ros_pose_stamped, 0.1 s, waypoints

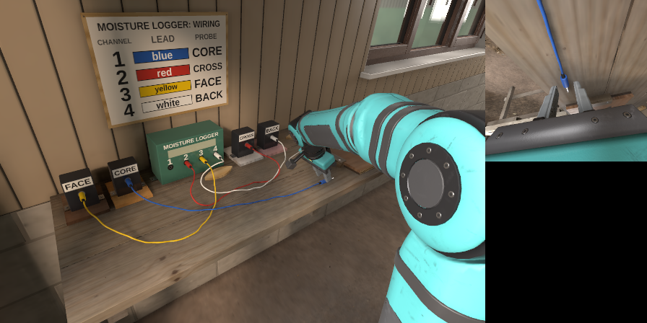R 668 -225 36, 15 -48 -86, 96 29 0, 31. Camera -3 241 540, 83 -23 -51, -25 -97 2
pose: {position: {x: 0.6681, y: -0.2252, z: 0.0358}, orientation: {x: 0.576, y: 0.775, z: -0.154, w: 0.210}}
gripper: {position: 0.0306}

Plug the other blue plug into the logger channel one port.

pose: {position: {x: 0.6687, y: -0.2267, z: 0.0159}, orientation: {x: 0.589, y: 0.765, z: -0.161, w: 0.204}}
